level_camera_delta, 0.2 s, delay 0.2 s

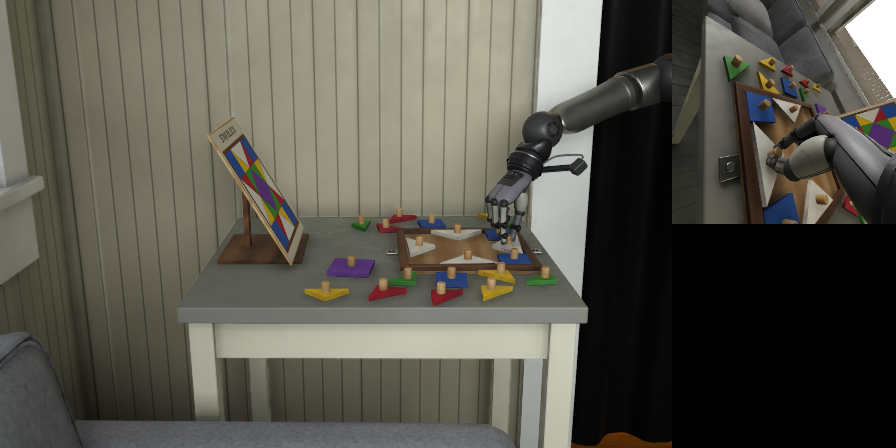R 295 375 1258, -1 100 -1, -80 -1 -60, 2, tips 14 29 104, 14 49 107, 5 38 53, -9 36 47. Base. Camera 406, -1 27 96, 100 2 0

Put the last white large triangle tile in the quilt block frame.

R501489500500500500498t501508498i501487495m500499501r500500500 B500500500
